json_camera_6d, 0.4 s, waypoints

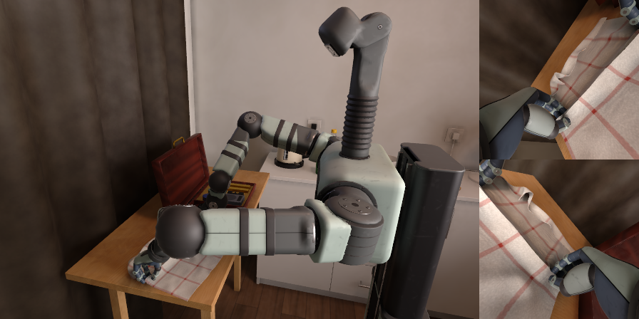R -173 282 1049, -4 93 36, -91 -18 37, 3, tips 13 35 102, 18 49 104, 3 51 104, -10 48 103. L -259 343 878, -2 94 35, 91 16 -38, 7, tips 13 -31 103, 17 -50 104, 3 -52 104, -11 -48 103. Base. Camera 637, 1 -94 -34
{"right": {"position": [-0.173, 0.282, 1.049], "rotation": [-0.414, 0.307, -0.857, -0.909, -0.184, 0.373], "gripper": 0.003, "thumb": [0.013, 0.035, 0.102], "index": [0.018, 0.049, 0.104], "middle": [0.003, 0.051, 0.104], "ring": [-0.010, 0.048, 0.103]}, "left": {"position": [-0.259, 0.343, 0.878], "rotation": [0.417, -0.314, 0.853, 0.909, 0.162, -0.385], "gripper": 0.007, "thumb": [0.013, -0.031, 0.103], "index": [0.017, -0.050, 0.104], "middle": [0.003, -0.052, 0.104], "ring": [-0.011, -0.048, 0.103]}, "base": [0.000, 0.000, 0.000]}

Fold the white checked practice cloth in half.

{"right": {"position": [-0.172, 0.283, 1.050], "rotation": [-0.413, 0.309, -0.857, -0.910, -0.175, 0.375], "gripper": 0.000, "thumb": [0.013, 0.039, 0.101], "index": [0.017, 0.044, 0.103], "middle": [0.003, 0.049, 0.104], "ring": [-0.010, 0.046, 0.102]}, "left": {"position": [-0.259, 0.346, 0.877], "rotation": [0.417, -0.313, 0.853, 0.909, 0.152, -0.388], "gripper": 0.000, "thumb": [0.013, -0.037, 0.101], "index": [0.017, -0.044, 0.104], "middle": [0.003, -0.050, 0.104], "ring": [-0.011, -0.047, 0.103]}, "base": [0.000, 0.000, 0.000]}
